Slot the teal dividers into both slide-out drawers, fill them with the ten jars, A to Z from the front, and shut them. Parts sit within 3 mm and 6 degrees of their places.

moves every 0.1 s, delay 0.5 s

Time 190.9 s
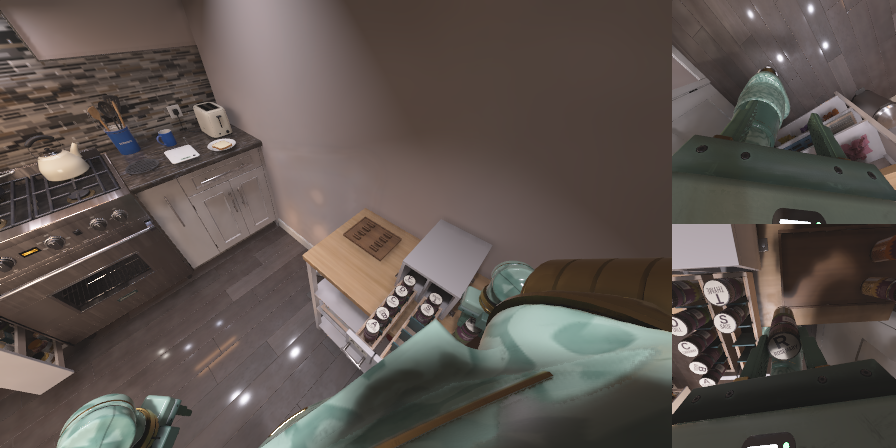C545 R582647304501600500584499446040e606587235 L417661250500600500506500600071e425610178 E469545

R487500515
R494500507
hold
R500499500
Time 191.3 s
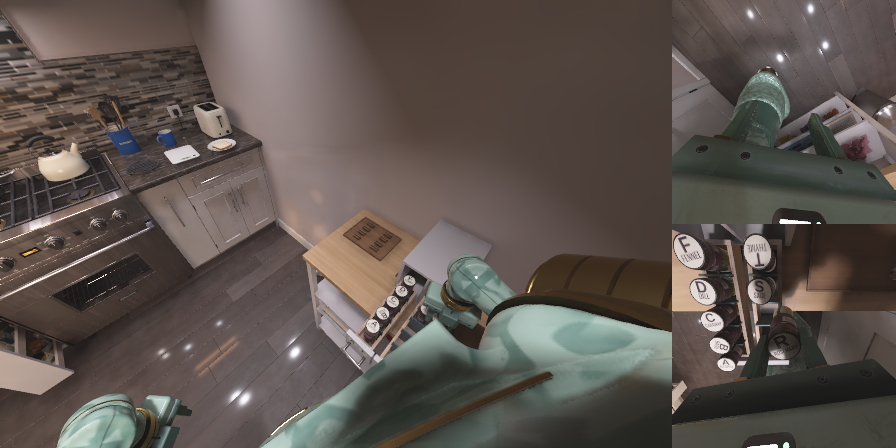C545 R563648311501600500587499451040e602595248 L417661250500600500506500600071e425610178 E469545

hold
hold
R501502500
R501505499
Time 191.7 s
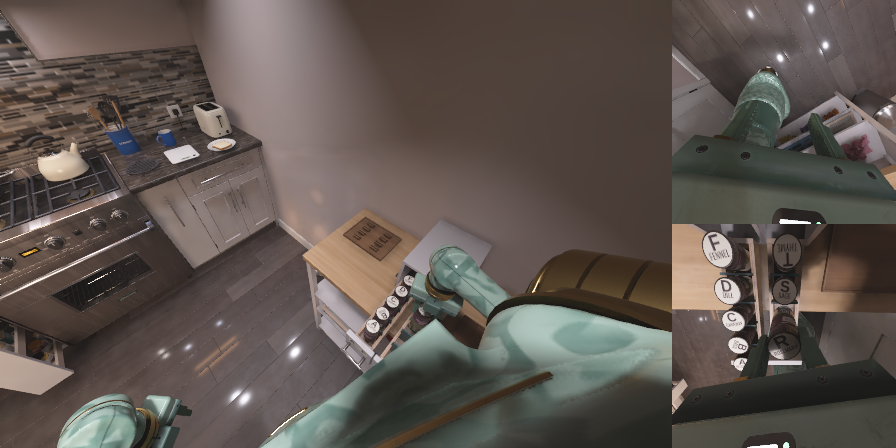C545 R560648313500600500587500451040e601597254 L417661250500600500506500600071e425610178 E469545

R501508498
R500511499
R500515500e492506494
R499519500
R500522499
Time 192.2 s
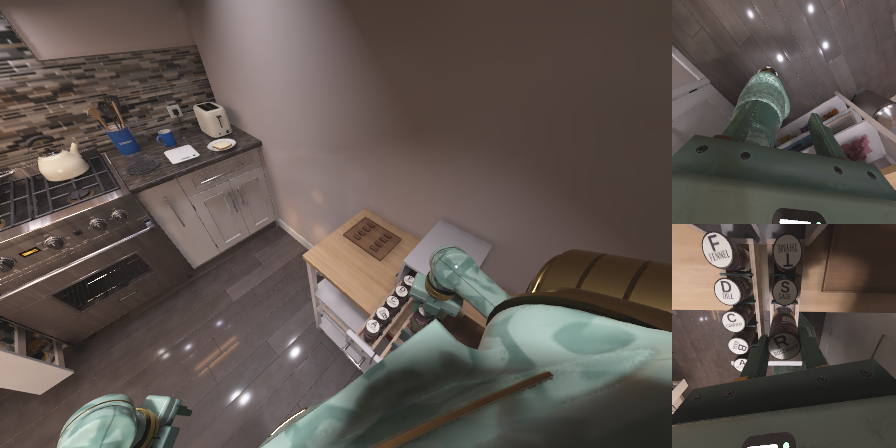C545 R561650313500600500587500451040e600598253 L417661250500600500506500600071e425610178 E469545

R500523499
R500520499
R500516499
R500511500
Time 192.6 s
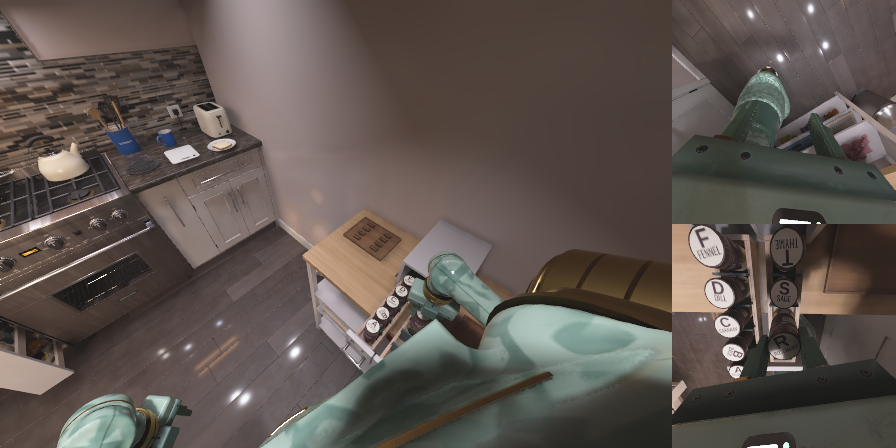C545 R561656313500600500587500451040e597600251 L417661250500600500506500600071e425610178 E469545

R500506500
hold
R500500500
R500500500
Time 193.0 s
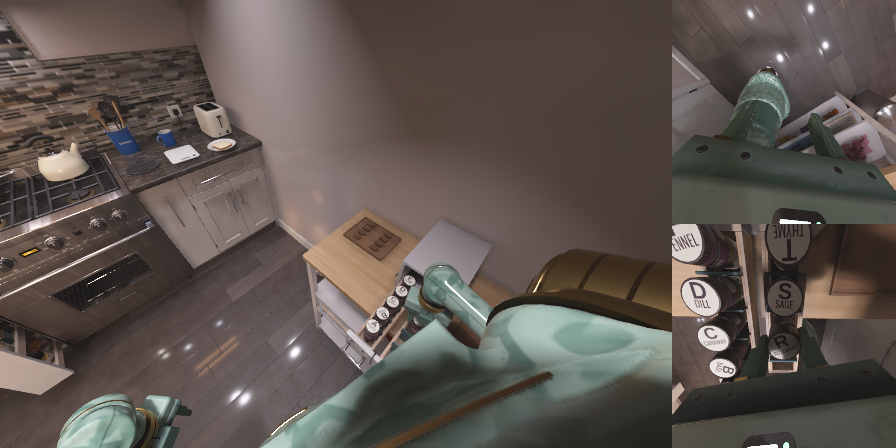C545 R561666313500600500587500450040e595601250 L417661250500600500506500600071e425610178 E469545

hold
hold
R500500500500500500511
hold
hold
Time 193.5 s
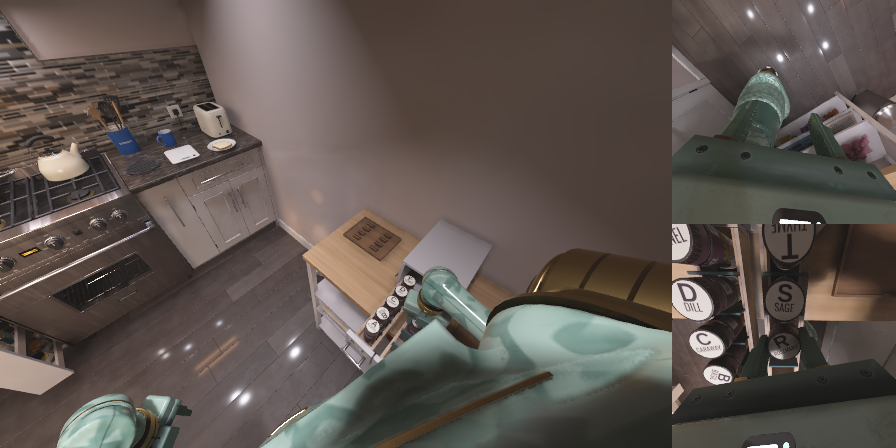C545 R561667313500600500587500450040e594602250 L417661250500600500506500600071e425610178 E469545

hold
R500496500
R500482500
R503467499
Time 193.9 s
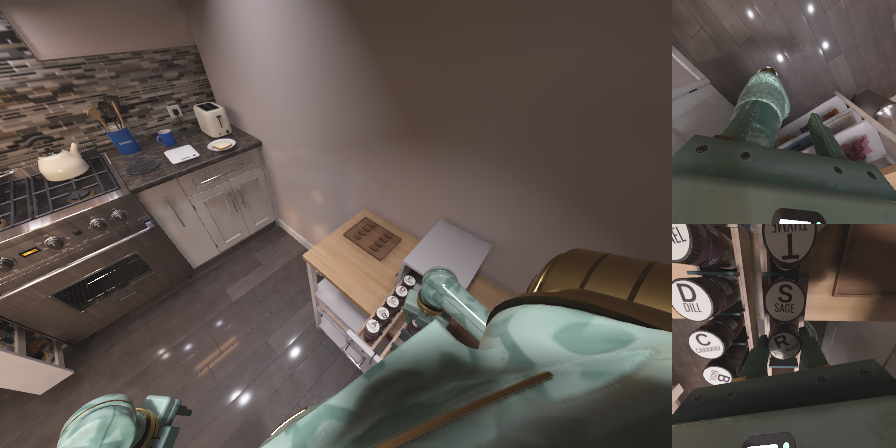C545 R561668313500600500587500450051e594602250 L417661250500600500506500600071e425610178 E469545

R514462495
R528466490500501500500
R541480486500502500500e519478476
R549493483499502500500e513479469
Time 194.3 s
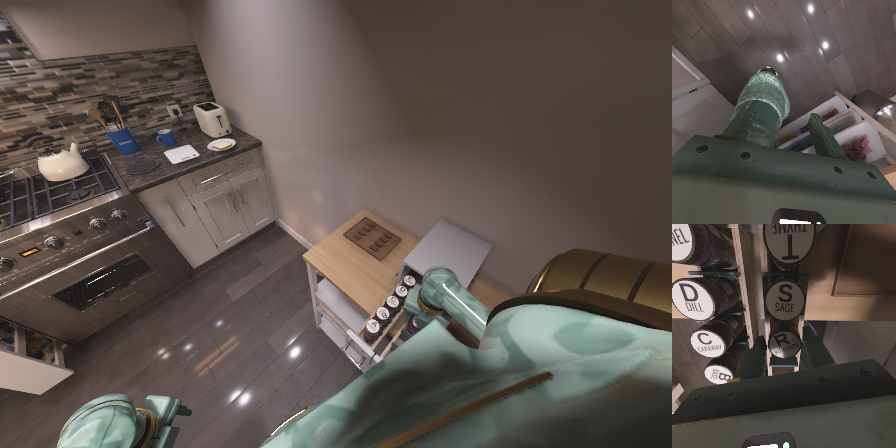C545 R561664313500600500587500451051e595601250 L417661250500600500506500600071e425610178 E469545

R552499482499502500500e509480469
R552500482500502500500e506480471
R552500482500502500500e501484473
R552500483500503499500e490496476
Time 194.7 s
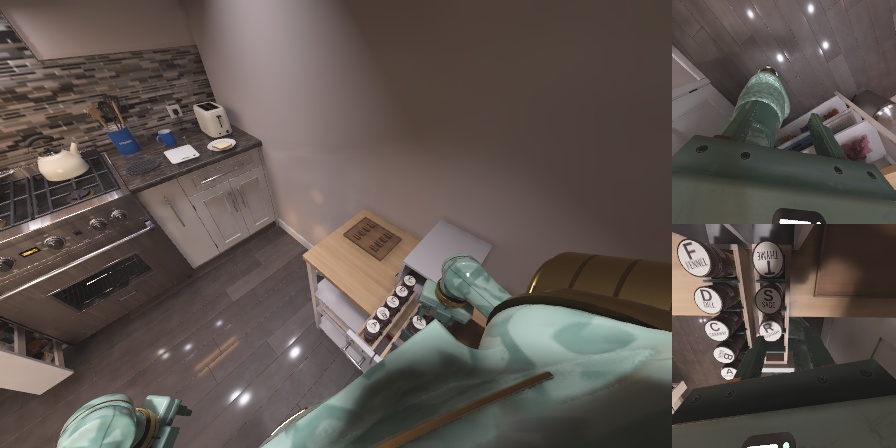C545 R574650309500600500586500449051e604593244 L417661250500600500506500600071e425610178 E469545

R551500482500503499500e481507480
R550501482499502500500e485507486
R550501482499502500500e489507493
R551501482500502499500e495503497
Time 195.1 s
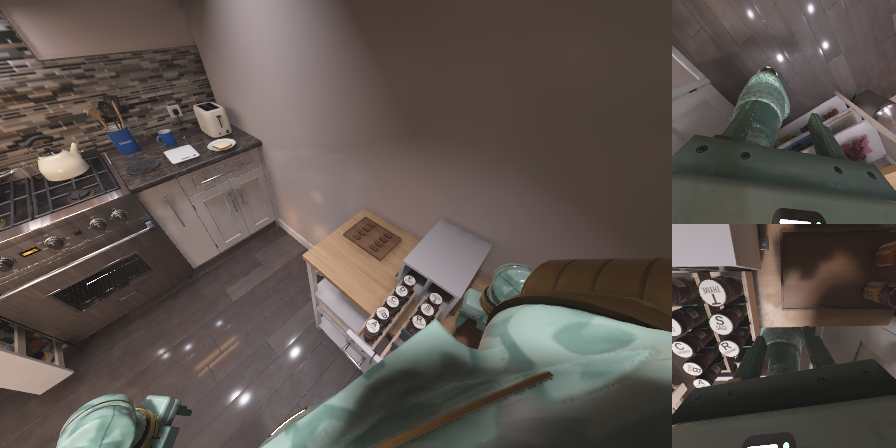C545 R595650302499600500585501447051e606585231 L417661250500600500506500600071e425610178 E469545

R551501483500502499500e502497500
R550502483500502499500e507495504
R548509484500502500500e508498508
R543516486e506502512
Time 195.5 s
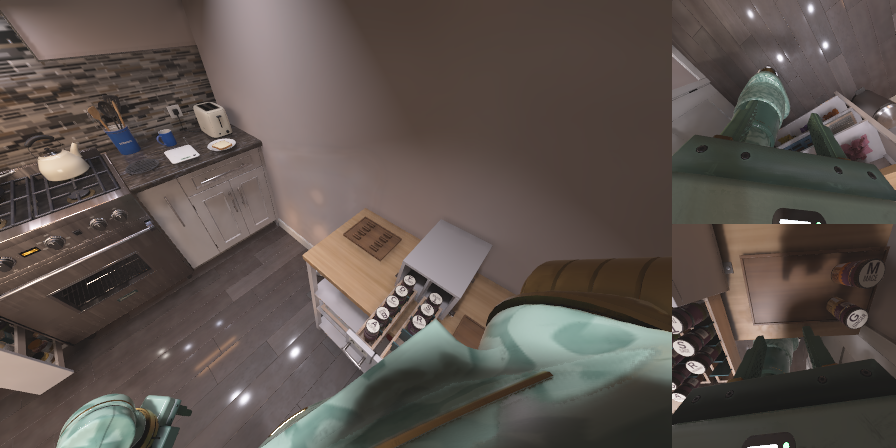C545 R618650295499600500583501444051e600587225 L417661250500600500506500600071e425610178 E469545

R528521491e502506513
R512521496e498508510
R503514499
R500505500499500499500
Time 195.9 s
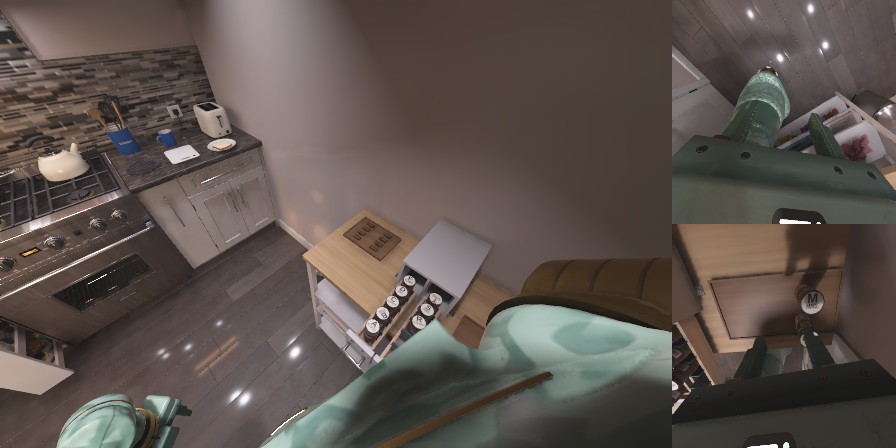C545 R643653287499600501581501441051e602586226 L417661251500600500506500600071e425610178 E469545

hold
hold
R501509502
R503518503
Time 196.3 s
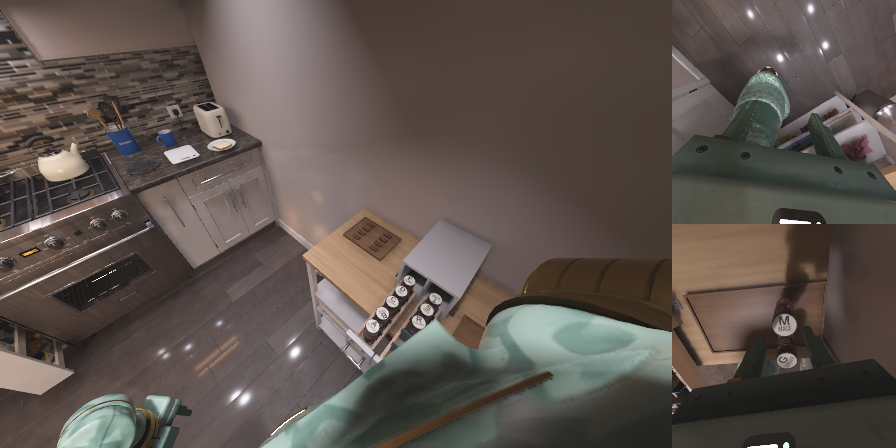C545 R648660285500600500581501441051e603588230 L417661250500600500506500600071e425610178 E469545

R502522502
R500521501
R500515500
R500508500
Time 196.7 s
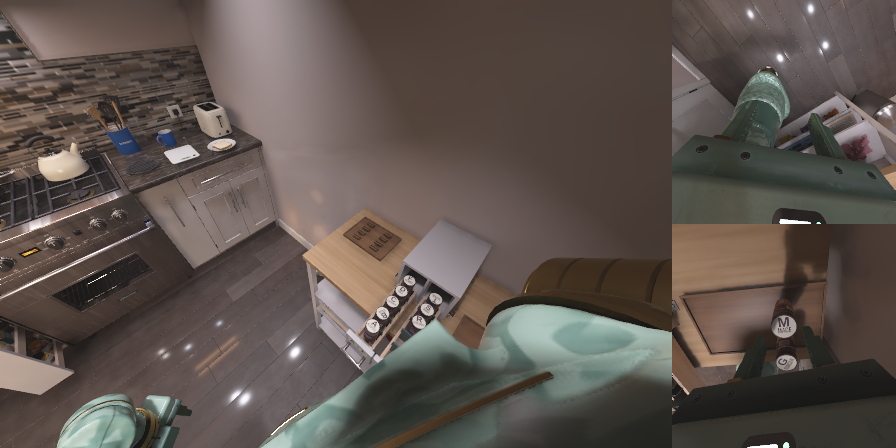C545 R649663285500600500581500441051e603589232 L417661251500600500506500600071e425610178 E469545

R500504500
hold
hold
R500500499500500500482
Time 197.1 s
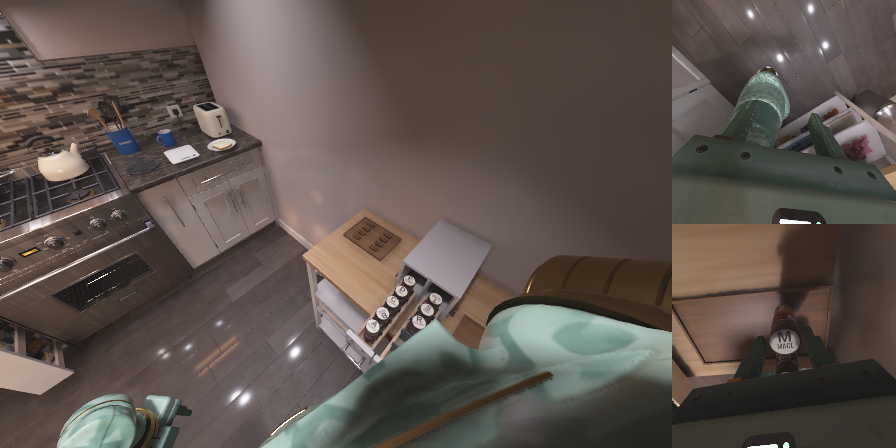C545 R649671286500600500581500441051e602592236 L417661250500600500506500600071e425610178 E469545

R500500499
hold
hold
R500500500500500500492
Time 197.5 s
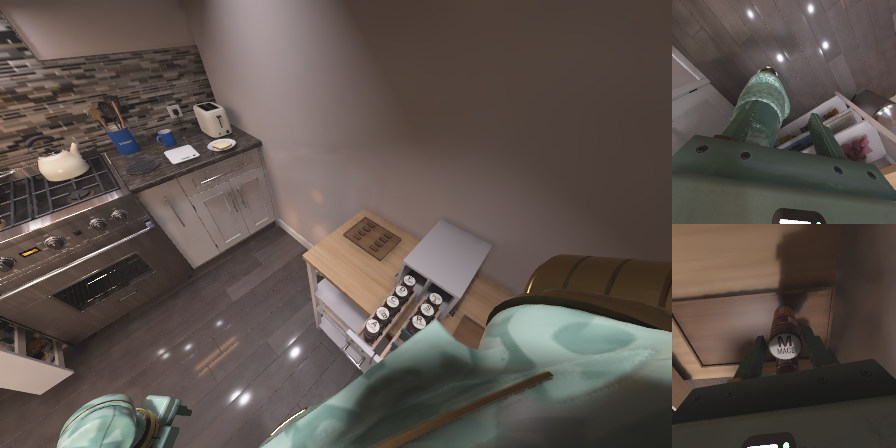C545 R649672286500600500581500441051e601592236 L417661250500600500506500600071e425610178 E469545

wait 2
R500486500
R499471500
R495458500
R488452501e503485479
R473458503499500501500e498489480
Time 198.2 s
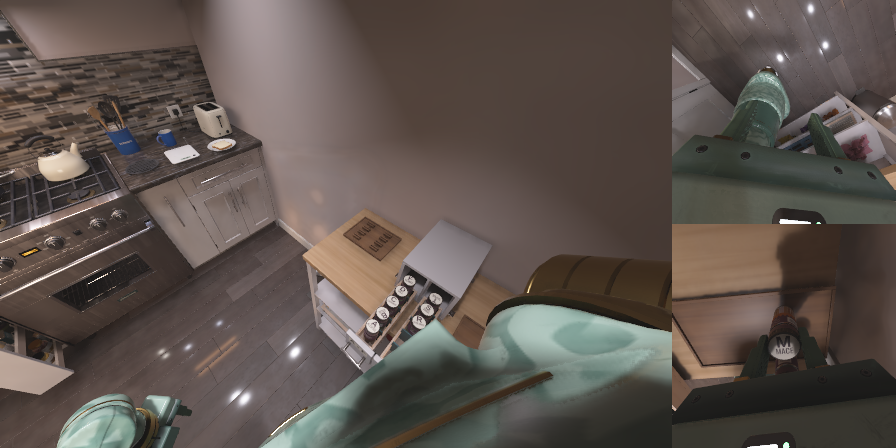C545 R649671286500600500581500441040e601592236 L417661250500600500506500600071e425610178 E469545

R459470504498500503500e491499485
R450483504495499505500e492503491
R445493504493498507500e499499497
R443498503492498509500e504495500
